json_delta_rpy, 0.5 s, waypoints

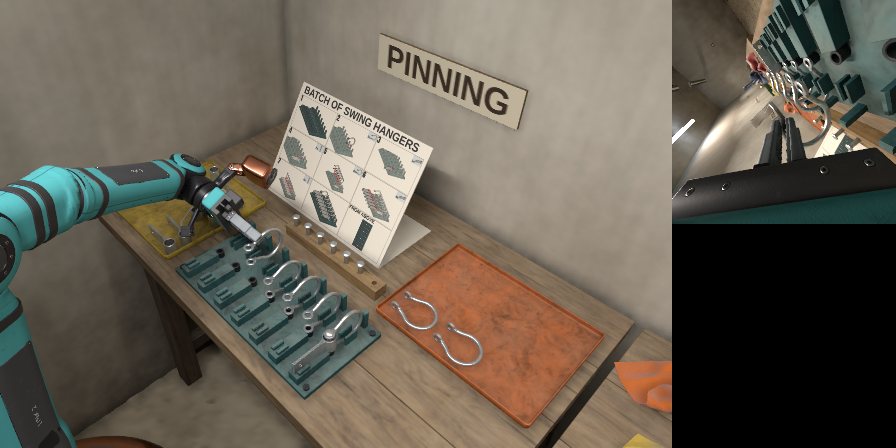R 583 172 132, 31 -91 -27, 30 36 -88, 8. Base. Camera 258 -609 900, 42 62 -66, 83 -56 0

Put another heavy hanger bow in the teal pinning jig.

{"arm": {"position": {"x": -1.8, "y": 1.8, "z": -19.7}, "rotation": {"roll": 0.5, "pitch": -0.1, "yaw": -0.5}, "grip": 0.00}, "base": {"forward": -0.1, "left": 0.1, "turn_left": 0.0}}
